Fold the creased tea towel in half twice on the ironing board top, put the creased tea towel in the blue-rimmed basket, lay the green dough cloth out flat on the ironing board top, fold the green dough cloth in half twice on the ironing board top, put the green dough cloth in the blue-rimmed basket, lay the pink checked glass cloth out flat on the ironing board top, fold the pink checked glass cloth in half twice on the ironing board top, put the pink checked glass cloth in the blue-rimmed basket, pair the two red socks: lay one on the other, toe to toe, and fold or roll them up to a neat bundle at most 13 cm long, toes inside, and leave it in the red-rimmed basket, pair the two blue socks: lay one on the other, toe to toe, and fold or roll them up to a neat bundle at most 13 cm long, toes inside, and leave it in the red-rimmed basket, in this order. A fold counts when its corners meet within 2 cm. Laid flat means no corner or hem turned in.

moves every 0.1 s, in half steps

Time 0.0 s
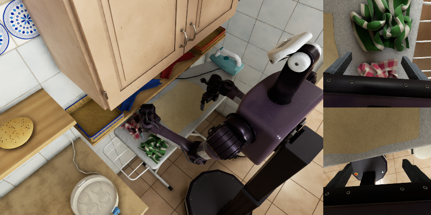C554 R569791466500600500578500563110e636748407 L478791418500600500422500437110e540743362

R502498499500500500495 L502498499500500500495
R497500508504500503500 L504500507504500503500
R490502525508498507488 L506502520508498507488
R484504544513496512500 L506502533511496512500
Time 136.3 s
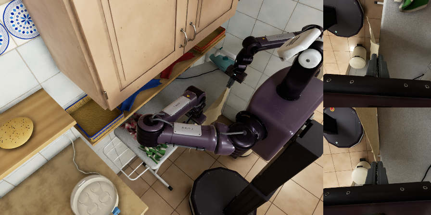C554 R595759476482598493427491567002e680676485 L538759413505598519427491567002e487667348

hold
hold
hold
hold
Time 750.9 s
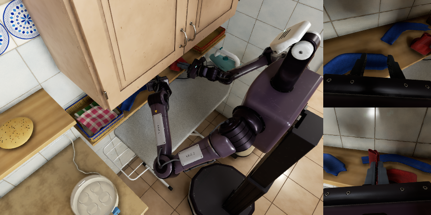C554 R519733500414510549548491587004e651713492 L483728467474550583596500530044e502717335

R509496518471504515500e508492503
R508498516471504515500e505494502
R507498514471504515500e507496501
R509498513473504514500
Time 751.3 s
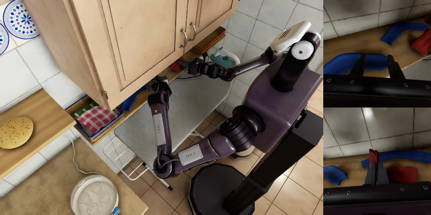C554 R521733504414512549551516585004e654712492 L483728467474550583596500530044e502717335

R506498508484502508500
R503498501
hold
hold
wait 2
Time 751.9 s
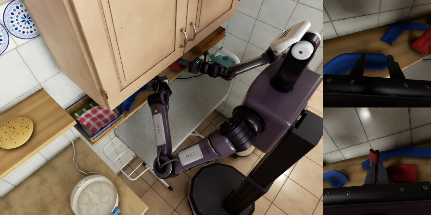C554 R521733505414512549551524583004e655711492 L483728467474550583596500530044e502717335

R500498496
hold
hold
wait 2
R505498506488502506500
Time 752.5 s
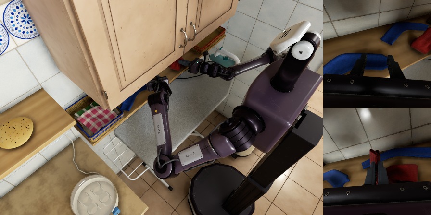C554 R521733505414512549551524583004e654712492 L483728467474550583596500530044e502717335

R506498512475504513500
R507500514471504515500
R509500513471504515500
R509498513471504513500
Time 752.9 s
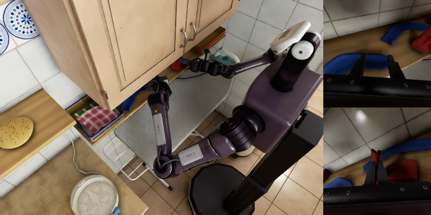C554 R522733509414513549550545574003e657712491 L483728467474550583596500530044e502717335

R506500512471504513500
R506502512471504513500
R508500512472506512500
R508500512472506512500e504494503
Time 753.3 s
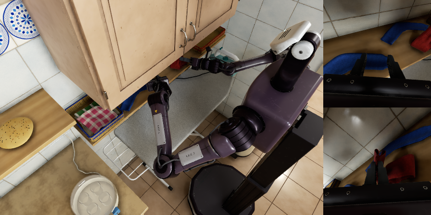C554 R523733512415516549547565560003e659711491 L483728467474550583596500530044e502717335

R508502512471506513500
R506502512471506513500
R505504511470506511500
R506504508471506510500
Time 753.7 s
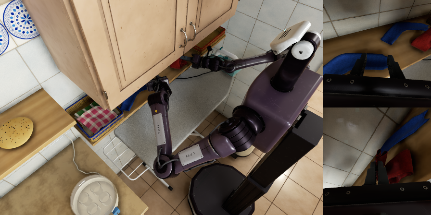C554 R525734515415520549542581541003e660710491 L483728467474550583596500530044e502717335

R507502510471508510500
R507502510471510510500
R507504510471510508500
R505504509470510506500
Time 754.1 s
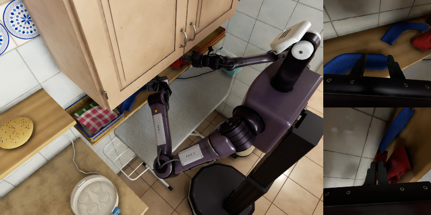C554 R526735517417525550538591519003e661711490 L483728467474550583596500530044e502717335

R506504508471510506500
R507504505472510503500e495498503
R507506501472512498500e491496505
R506508499474512493500
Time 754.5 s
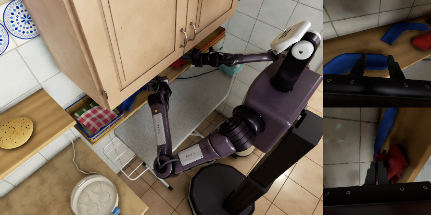C554 R527737519421534550537593495003e661710491 L483728467474550583596500530044e502717335

R507510496475512486500
R509510495477510480500e473518500
R508510494478508480500e464532491
R510510493483508480500e459538485
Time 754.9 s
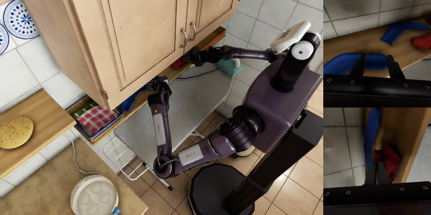C554 R528739519430552548547585476004e657714490 L483728467474550583595500530044e502717335

R510508493486506480500e452540482
R508508494487504484500e448538482
R508506494490504485500e450530485
R506504495491504487500e452526486
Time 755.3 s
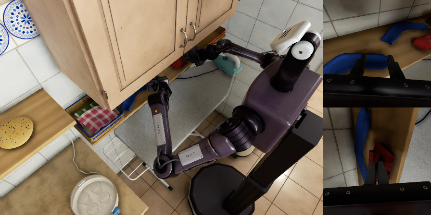C554 R530741518439565545556576466004e648721486 L483728467474550583596500530044e502717335

R504502495493502490500e457522486
R504502495496502493500
hold
R502498499500500500500
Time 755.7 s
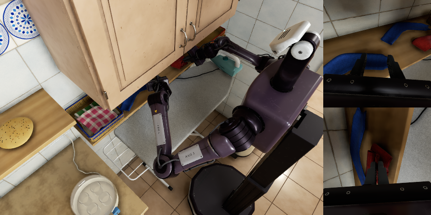C554 R530742517443570544559572463004e642724484 L483728467474550583596500530044e502717335

hold
hold
hold
R503500496498500496500e486506494
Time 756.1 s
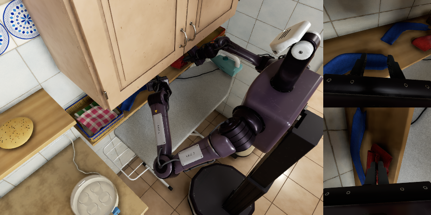C554 R530742517443569544559572463004e642724484 L483728467474550583596500530044e502717335

R503502496499500494500e475514486
R503504496498502492500e470516486
R504504495498502492500
R503502496e481506494
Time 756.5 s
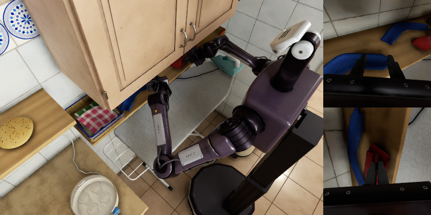C554 R531743517447573543562568462004e638727482 L483728467474550583596500530044e502717335

hold
hold
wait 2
R504498498500500500510
hold
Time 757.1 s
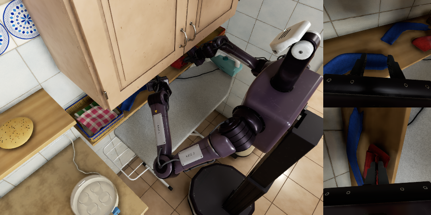C554 R531743517447573544563568462004e637727481 L483728467474550583596500530044e502717335

hold
hold
hold
hold
